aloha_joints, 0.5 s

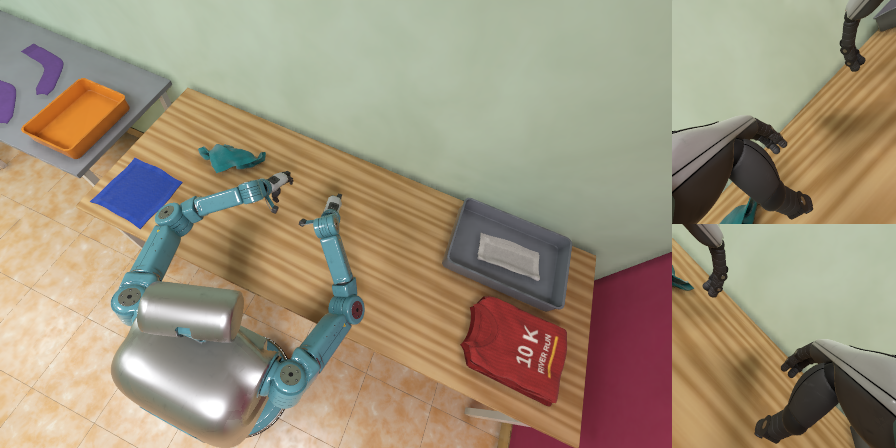R joints 76 16 -42 87 26 -84 34, 687 -109 168, 21 3 -98, 97 12 21, 75, tips 15 1 124, 21 92 125, 4 92 125. L joints 88 23 -63 86 38 -76 47, 688 99 167, 20 -3 -98, -97 11 -20, 74, tips 15 -2 124, 21 -91 126, 4 -91 125. Torso joints 211. Base. Camera 109 -291 1296, 43 12 -90, 41 -91 8
[1.536, 0.407, -1.093, 1.493, 0.669, -1.330, 0.829, 0.78, 0.015, -0.002, 0.124, 0.021, -0.091, 0.126, 0.004, -0.091, 0.125, 1.319, 0.281, -0.726, 1.517, 0.447, -1.466, 0.591, 0.78, 0.015, 0.001, 0.124, 0.021, 0.092, 0.125, 0.004, 0.092, 0.125, 0.211, 0.000, 0.000, 0.000]

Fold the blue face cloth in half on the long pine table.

[1.536, 0.407, -1.093, 1.492, 0.669, -1.329, 0.829, 0.78, 0.015, -0.002, 0.124, 0.021, -0.092, 0.126, 0.004, -0.092, 0.125, 1.319, 0.281, -0.726, 1.516, 0.447, -1.466, 0.591, 0.79, 0.016, 0.001, 0.124, 0.021, 0.092, 0.125, 0.004, 0.092, 0.125, 0.211, -0.019, 0.116, 0.000]
